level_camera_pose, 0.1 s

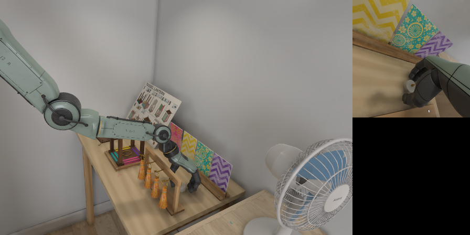R 90 636 786, -5 99 -10, 100 5 7, 52, tips 19 21 148, 27 92 150, 5 92 150, -16 92 145. Base. Camera 660, 4 39 92, 99 -10 0
R523659446495599490600505507052t500500500i500500500m500500500r500500500 B500500500

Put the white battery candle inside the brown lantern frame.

R522659446495599490600505507048t500503500i500497500m500497500r500496500
